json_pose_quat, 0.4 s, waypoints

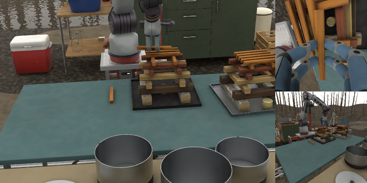R 665 131 244, -36 5 -93, 92 -16 -36, 10, tips 18 -13 146, 18 13 146, -18 14 146, -18 -12 146. Base. Camera 2272 8 820, -90 2 -44, 5 100 -4
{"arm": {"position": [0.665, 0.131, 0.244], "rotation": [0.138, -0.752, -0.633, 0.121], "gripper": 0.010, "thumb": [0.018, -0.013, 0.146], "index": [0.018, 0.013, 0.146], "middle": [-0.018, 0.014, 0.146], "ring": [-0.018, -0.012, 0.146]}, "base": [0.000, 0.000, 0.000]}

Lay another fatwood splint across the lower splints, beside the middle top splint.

{"arm": {"position": [0.674, 0.170, 0.223], "rotation": [0.146, -0.697, -0.688, 0.143], "gripper": 0.000, "thumb": [0.018, -0.004, 0.142], "index": [0.018, -0.002, 0.139], "middle": [-0.018, -0.001, 0.139], "ring": [-0.018, 0.003, 0.140]}, "base": [0.000, 0.001, 0.000]}
